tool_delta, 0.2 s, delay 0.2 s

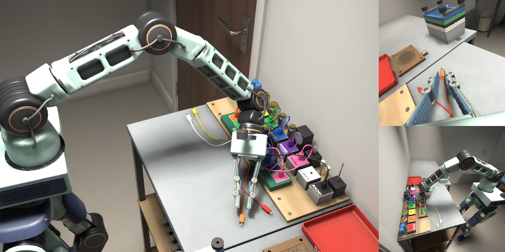R 144 967 768, -12 58 -81, -99 0 14, 17. Base. Camera 1009, 0 67 74, 100 0 0

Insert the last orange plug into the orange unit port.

R496500525499500501500 B500500500
